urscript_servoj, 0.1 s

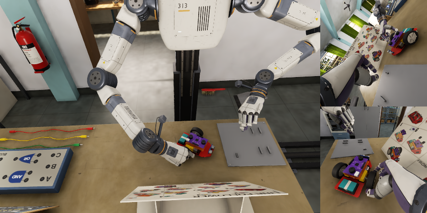R joints 39 32 -66 76 101 -51 -32, 463 -55 28, -44 30 -84, 53 85 3, 36, tips 14 12 124, 15 81 125, 6 45 63, -10 43 56, -22 42 51. L joints 20 72 -74 127 -36 -29 70, 400 201 106, 48 -4 -88, -61 71 -36, 0, tips 15 -37 124, 16 -57 126, 6 -44 74, -10 -41 66, -21 -39 60. Torso joints 837. Base. Camera 932 -108 771, -72 -5 -70, -1 100 -7
servoj([0.6807, 0.5666, -1.1591, 1.3228, 1.7624, -0.8890, -0.5611]) # right
rq_move(160) # right
set_thumb([0.014, 0.012, 0.124]) # right
set_index([0.015, 0.081, 0.125]) # right
set_middle([0.006, 0.045, 0.063]) # right
set_ring([-0.010, 0.043, 0.056]) # right
set_little([-0.022, 0.042, 0.051]) # right
servoj([0.3515, 1.2498, -1.2892, 2.2168, -0.6220, -0.5101, 1.2177]) # left
rq_move(255) # left
set_thumb([0.015, -0.037, 0.124]) # left
set_index([0.016, -0.057, 0.126]) # left
set_middle([0.006, -0.044, 0.074]) # left
set_ring([-0.010, -0.041, 0.066]) # left
set_little([-0.021, -0.039, 0.060]) # left
set_torso([0.837])
set_base([0.000, 0.000, 0.0000])

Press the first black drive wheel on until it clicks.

servoj([0.6758, 0.5697, -1.1619, 1.3354, 1.7564, -0.8818, -0.5531]) # right
rq_move(200) # right
set_thumb([0.016, 0.032, 0.121]) # right
set_index([0.017, 0.061, 0.122]) # right
set_ring([-0.010, 0.043, 0.055]) # right
servoj([0.3514, 1.2501, -1.2889, 2.2165, -0.6221, -0.5092, 1.2186]) # left
set_thumb([0.016, -0.037, 0.124]) # left
set_ring([-0.010, -0.040, 0.066]) # left
set_base([0.000, 0.000, -0.0001])
